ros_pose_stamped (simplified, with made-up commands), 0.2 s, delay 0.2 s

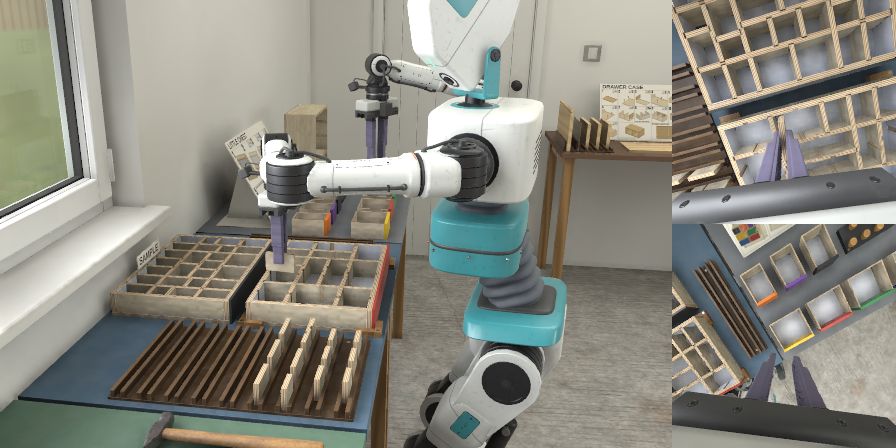R 400 -379 239, 0 0 -100, -45 -89 0, 30. L 474 124 102, -1 0 -100, 7 -100 0, 9. Base. Camera -151 1438 666, 33 -89 -32, -94 -35 0
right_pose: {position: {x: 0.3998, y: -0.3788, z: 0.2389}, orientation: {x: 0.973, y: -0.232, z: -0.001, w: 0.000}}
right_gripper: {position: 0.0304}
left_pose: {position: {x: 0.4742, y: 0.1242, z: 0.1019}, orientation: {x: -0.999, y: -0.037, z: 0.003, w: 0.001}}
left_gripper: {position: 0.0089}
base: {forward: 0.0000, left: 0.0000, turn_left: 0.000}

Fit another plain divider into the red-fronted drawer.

right_pose: {position: {x: 0.3998, y: -0.3788, z: 0.2389}, orientation: {x: 0.973, y: -0.232, z: -0.002, w: 0.000}}
left_pose: {position: {x: 0.4821, y: 0.0906, z: 0.0920}, orientation: {x: -0.995, y: -0.098, z: 0.000, w: 0.002}}
left_gripper: {position: 0.0000}
